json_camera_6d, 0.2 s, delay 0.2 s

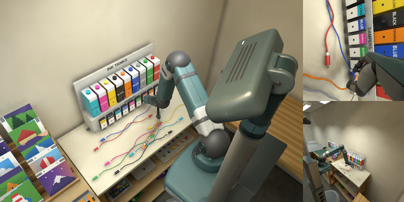R 7 10 1537, 27 15 95, -89 -34 30, 3, tips 18 33 107, 18 56 109, 7 45 63. Base. Camera 1197, 1 -68 -74
{"arm": {"position": [0.007, 0.010, 1.537], "rotation": [-0.366, 0.930, -0.043, -0.892, -0.337, 0.301], "gripper": 0.003, "thumb": [0.018, 0.033, 0.107], "index": [0.018, 0.056, 0.109], "middle": [0.007, 0.045, 0.063]}, "base": [0.000, 0.000, 0.000]}

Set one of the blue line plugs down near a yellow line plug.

{"arm": {"position": [0.009, 0.002, 1.525], "rotation": [-0.366, 0.930, -0.042, -0.891, -0.337, 0.303], "gripper": 0.000, "thumb": [0.018, 0.037, 0.104], "index": [0.019, 0.050, 0.105], "middle": [0.007, 0.045, 0.063]}, "base": [0.000, 0.000, 0.000]}
